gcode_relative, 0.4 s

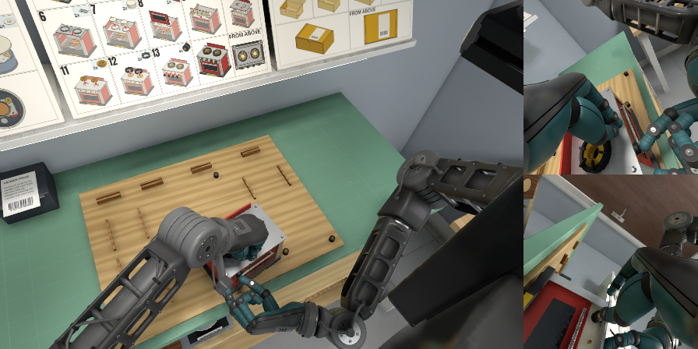R 310 81 112, 99 15 3, -15 99 7, 10, tips 14 29 124, 15 66 126, 6 43 74, -10 40 65. L 349 32 141, 1 -5 -100, -11 99 -5, 0, tips 14 -41 123, 24 -48 125, 6 -49 124, -10 -42 58. Base. Camera 113 222 798, 48 -39 -79, -55 -83 9

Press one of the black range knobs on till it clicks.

T1 G91 G1 X-19.5 Y-0.9 Z-0.4 A0.0 B0.6 C0.2 S14.8
T1 M100 (thumb) 1.2 -0.6 -0.2
T2 M100 (middle) -0.9 -0.5 0.8
